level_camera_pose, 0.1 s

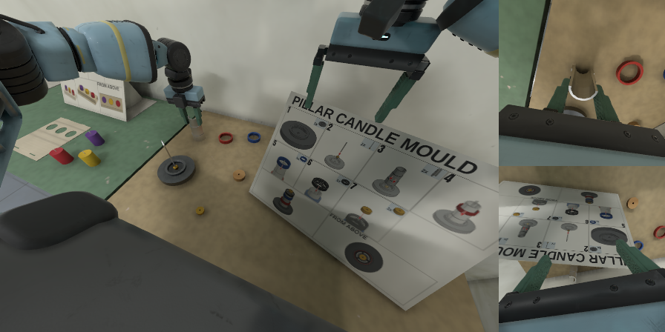R 169 162 273, 0 100 0, -92 0 38, 110. L -205 363 519, 0 100 0, 98 0 -21, 40. Camera 451, 0 77 64, 100 0 0
R542540318500600500408500538110 L449591380500600500598500479040

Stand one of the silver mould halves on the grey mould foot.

L449586379500600500600500493032
